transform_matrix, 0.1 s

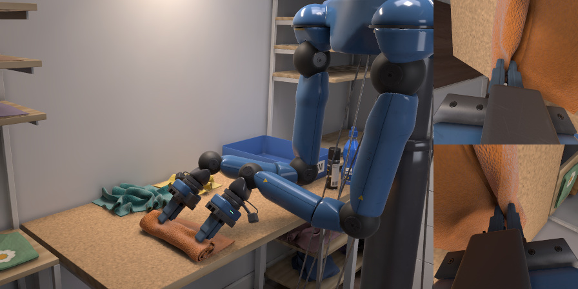R 550 -177 42, 67 16 -72, 63 38 68, 9. L 463 -32 42, 67 16 -72, -64 -38 -67, 8. Base. Camera 702 1081 615, -23 -94 -26, -97 24 1
right matrix: -0.383 0.632 0.673 0.550 0.911 0.380 0.162 -0.177 -0.153 0.675 -0.721 0.042; gripper: 0.009
left matrix: 0.383 -0.635 0.671 0.463 -0.910 -0.383 0.157 -0.032 0.157 -0.671 -0.725 0.042; gripper: 0.008
base: 0.000 0.000 0.000

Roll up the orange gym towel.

right matrix: -0.385 0.637 0.668 0.551 0.910 0.381 0.161 -0.177 -0.152 0.670 -0.726 0.039; gripper: 0.005
left matrix: 0.382 -0.634 0.672 0.463 -0.911 -0.381 0.159 -0.032 0.155 -0.673 -0.723 0.040; gripper: 0.005
